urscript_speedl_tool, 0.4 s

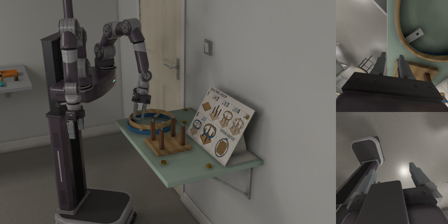R -449 821 1811, 1 100 0, -21 0 -98, 94. L -169 853 2089, -18 94 -28, 93 26 26, 35. Base. Camera 972, 0 37 93, 100 1 0

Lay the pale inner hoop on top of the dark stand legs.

speedl(in_tool([0.000, 0.000, 0.000, 0.00, 0.00, 0.00]), a=5) # right
rq_move(0) # right
speedl(in_tool([0.109, -0.026, 0.005, -0.16, 0.55, -0.07]), a=5) # left
rq_move(160) # left
set_base([0.000, 0.000, 0.000])
